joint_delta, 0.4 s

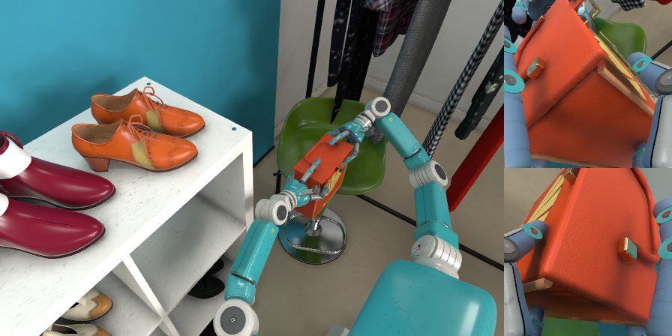R joints 45 82 13 76 -45 96 -152, 511 -438 89, 23 87 -44, 97 -22 8, 88, tips 0 -52 124, 75 0 122, 0 49 124, -79 0 120. L joints 113 13 -62 66 -63 33 -120, 503 -282 83, -6 -95 -30, -100 5 3, 98, tips 0 52 124, 84 0 118, 0 -59 125, -84 0 118. Torso joints 88. Camera 237 348 898, 42 -52 -75, -79 -62 -1

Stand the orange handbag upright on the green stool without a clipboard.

R686463345316465605395485t500529495i500500500m500461489r503500502 L521479447478457423575485t500474497i501500500m500537497r500500500
